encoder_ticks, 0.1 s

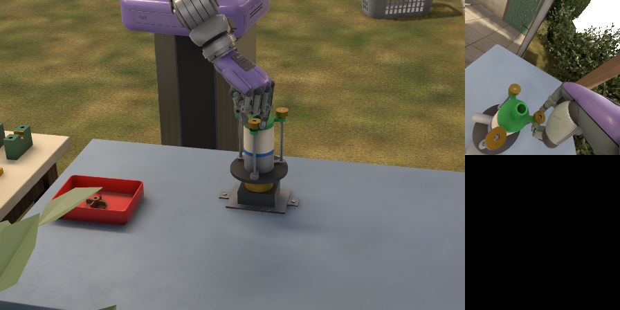R joints -29 90 140 29 -67 -55, 606 408 1002, 0 -1 -100, 21 98 -1, 6, tips 16 29 121, 15 68 123, 7 32 75, -8 29 68, -17 31 58. Torso joints 702. Base. Camera 1735 777 1561, -83 -30 -47, -33 94 -2
1723,3074,140,2378,1286,1420,6,16,29,121,15,68,123,7,32,75,-8,29,68,-17,31,58,702,0,0,2048

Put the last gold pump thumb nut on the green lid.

1741,3074,196,2464,1086,1110,9,16,27,122,15,70,123,7,33,75,-8,29,68,-16,30,58,702,0,0,2048
